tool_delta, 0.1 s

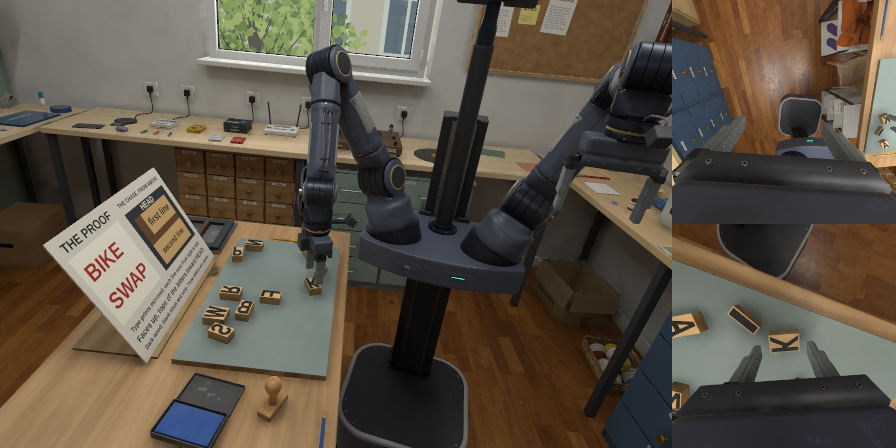R -7 595 889, 0 100 1, 36 1 -93, 64. L 465 252 628, 0 100 0, -96 0 28, 110. Base. Camera 667, 4 45 89, 100 -8 0

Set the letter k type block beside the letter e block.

R499500501500500500500 L500500500
